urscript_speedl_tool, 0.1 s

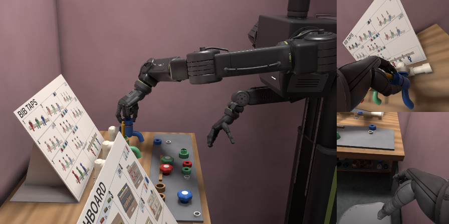R 231 595 1329, 8 84 -53, -88 31 36, 81, tips 13 -10 103, 18 89 104, 3 90 105, -11 90 102, -24 88 86. L -134 447 1181, 0 100 0, 89 0 45, 28, tips 11 -18 104, 21 -58 105, 4 -58 105, -8 -34 53, -17 -33 47. Camera 570, 1 33 94, 100 -3 0

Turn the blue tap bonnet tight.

speedl(in_tool([0.000, 0.000, 0.000, 0.00, 0.00, 0.00]), a=5) # right
rq_move(0) # right
set_thumb([0.000, 0.000, 0.000]) # right
set_index([0.000, 0.000, 0.000]) # right
set_middle([0.000, 0.000, 0.000]) # right
set_ring([0.000, 0.000, 0.000]) # right
set_little([0.000, 0.000, 0.000]) # right
speedl(in_tool([0.000, 0.000, 0.000, -0.02, -0.01, 2.08]), a=5) # left
rq_move(214) # left
set_thumb([0.000, 0.000, 0.000]) # left
set_index([0.000, 0.000, 0.000]) # left
set_middle([0.000, 0.000, 0.000]) # left
set_ring([0.000, 0.000, 0.000]) # left
set_little([-0.004, 0.000, -0.011]) # left
